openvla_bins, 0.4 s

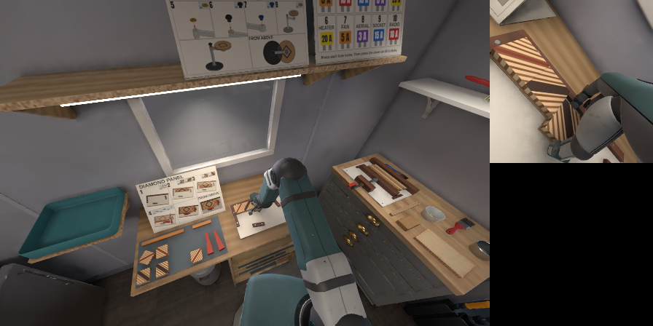R 70 264 1014, 15 70 70, -40 -61 69, 39, tips 15 9 124, 15 83 125, 6 44 67. Base. Camera 942, 0 -71 -70

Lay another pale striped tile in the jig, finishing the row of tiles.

129 126 126 149 124 132 105 128 128 128 128 128 128 128 128 131 128 128 128
